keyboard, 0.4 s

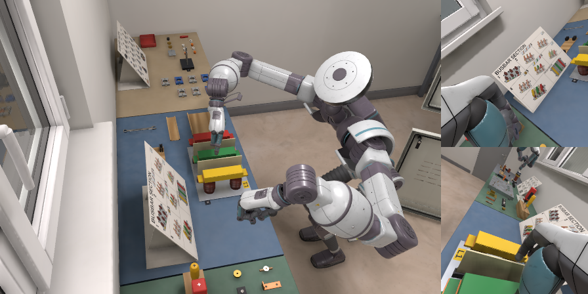R 7 1094 1252, -2 100 -8, -12 -9 -99, 50, tips 22 8 153, 21 103 154, 9 54 93. L 120 958 733, 0 100 0, 98 0 -22, 0, tips 30 -55 100, 26 -59 154, 8 -55 93. Base. Camera 1262, 1 66 75, 100 -2 0

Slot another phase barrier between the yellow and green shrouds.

R> a21 r7 w94 i1 e11 l1 x4
